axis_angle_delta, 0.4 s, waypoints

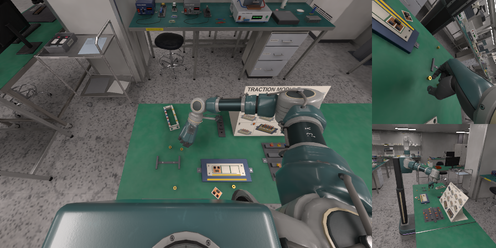R 370 -6 63, 6 24 -97, -97 25 0, 11, tips 15 28 124, 15 66 125, 7 43 74, -10 40 66, -22 39 60. Base. Head 0 60. Camera 120 -3 690, 50 0 -87, 0 -100 0

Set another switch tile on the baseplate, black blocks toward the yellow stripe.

position: 12.6 -6.0 0.4; rotation: -0.27 0.28 -0.92 28.5; gripper: 1.2; thumb: 0.0 0.0 0.0; index: 0.0 0.0 0.0; middle: 0.0 0.0 0.0; ring: 0.0 0.0 0.0; little: 0.0 0.0 -0.1
base: 0.0 0.0 0.0
